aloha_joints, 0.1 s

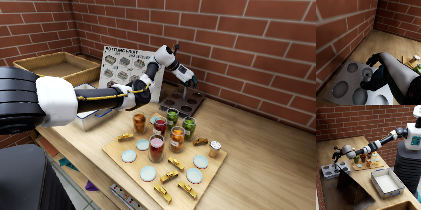R joints 46 54 46 -7 -91 118, 361 -817 141, 24 -40 -89, -84 -54 1, 57, tips 15 11 124, 24 83 125, 6 83 125, -10 40 66, -22 39 60. Torso joints 278. Base. Camera -282 -323 525, 74 -36 -56, -41 -91 4
[0.810, 0.941, 0.806, -0.121, -1.580, 2.055, 0.60, 0.015, 0.011, 0.124, 0.024, 0.083, 0.125, 0.006, 0.083, 0.125, -0.010, 0.040, 0.066, -0.022, 0.039, 0.060, 0.278, 0.000, 0.000, 0.000]

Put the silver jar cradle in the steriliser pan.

[0.783, 0.897, 0.723, -0.130, -1.484, 2.116, 0.60, 0.015, 0.010, 0.124, 0.023, 0.083, 0.125, 0.006, 0.083, 0.125, -0.010, 0.040, 0.066, -0.021, 0.039, 0.060, 0.278, 0.000, 0.000, 0.000]
